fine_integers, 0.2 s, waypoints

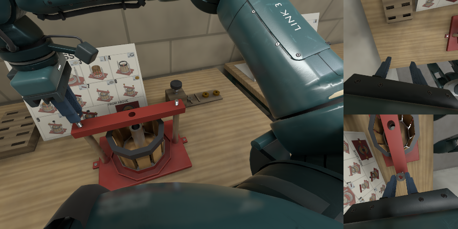R 401 50 250, 0 0 -100, -98 17 0, 25. L 460 397 286, 0 0 -100, -54 -84 0, 51. Base. Head -28 47. Camera 99 -38 485, 60 -32 -74, -47 -88 0
40115,5017,24965,-20167,24041,-49,2451,46030,39718,28564,30114,-8830,73,5085,0,0,0,-4945,8261

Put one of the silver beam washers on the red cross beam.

40054,5344,24556,-20164,24034,-38,1373,46020,39719,28555,30115,-8829,73,5085,5,-2,3,-4938,8261
